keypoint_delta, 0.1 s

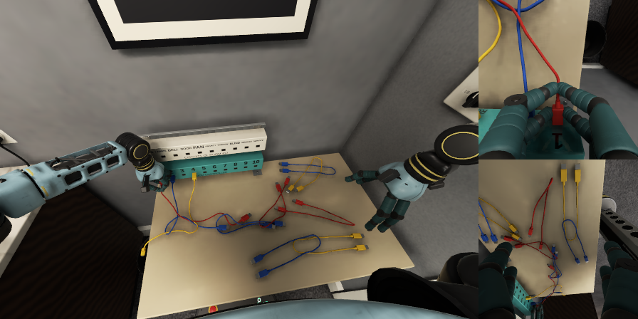R 326 428 212, -26 97 0, -2 0 -100, 112, tips 18 -66 131, 19 66 131, -19 66 131, -19 -66 131. L -300 590 359, 0 100 4, -99 1 -16, 0, tips 19 4 131, 19 -6 131, -19 -13 130, -19 12 130. Base. Camera 1449, 0 77 63, 100 0 0

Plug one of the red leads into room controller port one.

R500500500t500500500i500500500m500500500r500500500 L499500501482499497519499503t500517500i500487499m500493501r500507500 B500500500
